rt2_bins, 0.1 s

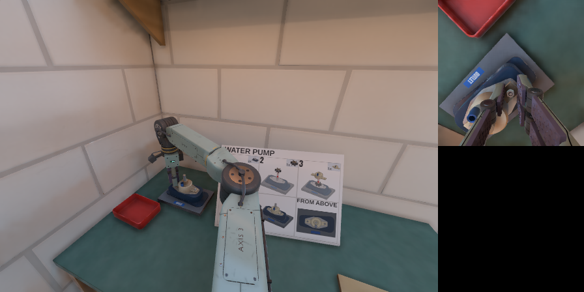R 844 168 85, 0 0 -100, 94 34 0, 17. Base. Camera 248 -3 544, 90 -3 -44, -4 -100 0

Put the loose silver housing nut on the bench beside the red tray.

0 128 128 128 128 128 128 218 128 128 128
